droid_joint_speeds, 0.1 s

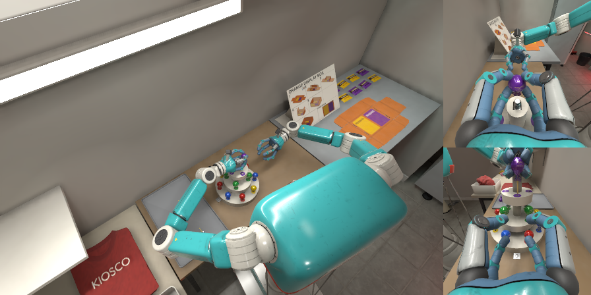R joints 41 40 -49 79 -41 62 -137, 448 -81 166, -17 97 -17, 72 0 -70, 44, tips 0 -29 123, 29 0 123, 0 29 123, -29 0 123. L joints 36 48 -43 113 105 -31 89, 426 45 246, 18 -96 -21, -67 -28 69, 24, tips 0 18 123, 18 0 123, 0 -19 122, -19 0 122. Torso joints 502. Base. Camera -134 410 1163, 56 -26 -79, -45 -89 -3

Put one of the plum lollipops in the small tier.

[0.00, 0.00, 0.00, 0.00, 0.00, 0.00, 0.00, 0.65, 0.000, 0.000, 0.000, 0.000, 0.000, 0.000, 0.000, 0.000, 0.000, 0.000, 0.000, 0.000, -0.06, -0.04, 0.03, -0.03, 0.07, -0.01, -0.07, 0.93, 0.000, 0.000, 0.000, 0.000, 0.000, 0.000, 0.000, 0.000, 0.000, 0.000, 0.000, 0.000, 0.000, 0.000, 0.000, 0.00]
